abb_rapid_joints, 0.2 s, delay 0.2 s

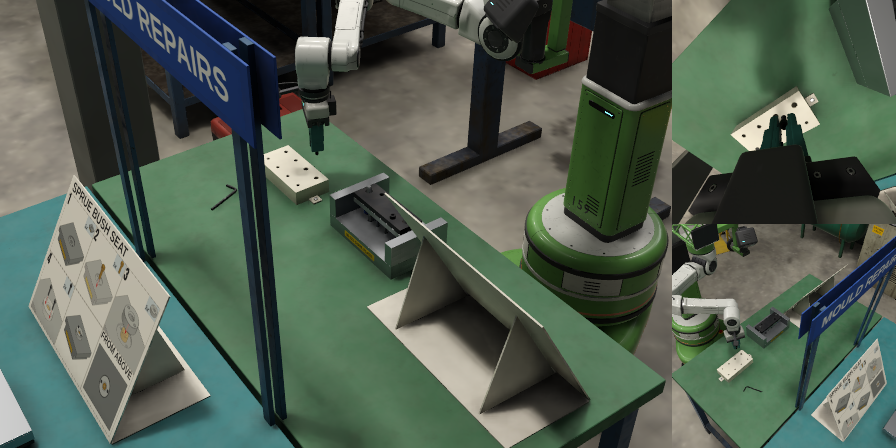R joints 73 97 -95 127 93 -82 -106, 751 -144 976, 0 0 -100, 36 93 0, 11. Torso joints 402. Base. Camera 1595 1395 2103, -40 -68 -61, -86 52 -3
MoveAbsJ [73.2,96.6,-94.7,126.5,92.6,-82.5,-105.9], vmax, fine, tool0;
g_MoveTo 11.5;
Set_torso [402.4];
Set_base [0.0,0.0,0.0];

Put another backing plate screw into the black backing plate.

MoveAbsJ [64.5,97.0,-91.9,133.9,93.9,-83.8,-119.2], vmax, fine, tool0;
g_MoveTo 0.0;
Set_torso [404.0];
Set_base [-0.1,0.0,0.0];
